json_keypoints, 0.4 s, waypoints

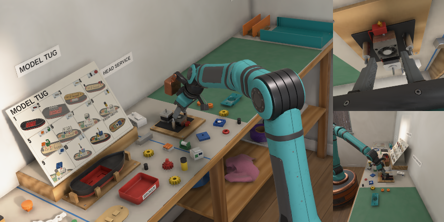R 847 -24 68, 49 23 -84, -43 90 0, 45. Camera -713 709 1051, 80 -35 -49, -46 -88 -12
{"arm": {"points": [787.9, -51.8, 168.8, 861.2, -53.0, 68.5, 833.1, 5.4, 68.2]}}

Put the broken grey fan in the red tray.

{"arm": {"points": [787.5, -52.3, 150.5, 861.2, -53.1, 50.4, 833.1, 5.3, 50.3]}}
